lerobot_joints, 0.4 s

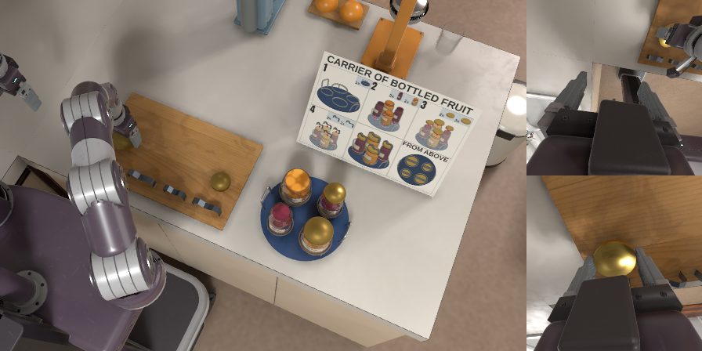R joints -41 63 22 63 1 32 41, 421 122 946, -1 0 -100, -2 -100 0, 74. L joints 23 4 24 118 0 34 -23, 333 306 1183, 0 0 -100, 0 -100 0, 94. Torso joints 906. Base. Camera -11 -515 2330, 33 15 -93, 41 -91 0
{"right_j1.pos": -40.5, "right_j2.pos": 62.9, "right_j3.pos": 21.8, "right_j4.pos": 63.5, "right_j5.pos": 0.5, "right_j6.pos": 31.9, "right_j7.pos": 41.0, "right_grip.pos": 79, "left_j1.pos": 23.0, "left_j2.pos": 3.5, "left_j3.pos": 24.3, "left_j4.pos": 118.2, "left_j5.pos": 0.0, "left_j6.pos": 34.0, "left_j7.pos": -23.0, "left_grip.pos": 100, "t1.pos": 906.4, "forward.pos": 0.0, "left.pos": 0.0, "turn_left.pos": 0.0}

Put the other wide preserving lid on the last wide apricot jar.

{"right_j1.pos": -31.8, "right_j2.pos": 50.6, "right_j3.pos": 27.5, "right_j4.pos": 76.0, "right_j5.pos": 0.4, "right_j6.pos": 26.4, "right_j7.pos": 32.4, "right_grip.pos": 69, "left_j1.pos": 23.0, "left_j2.pos": 3.5, "left_j3.pos": 24.3, "left_j4.pos": 118.2, "left_j5.pos": 0.0, "left_j6.pos": 34.0, "left_j7.pos": -23.0, "left_grip.pos": 100, "t1.pos": 906.4, "forward.pos": 0.0, "left.pos": 0.0, "turn_left.pos": 0.0}
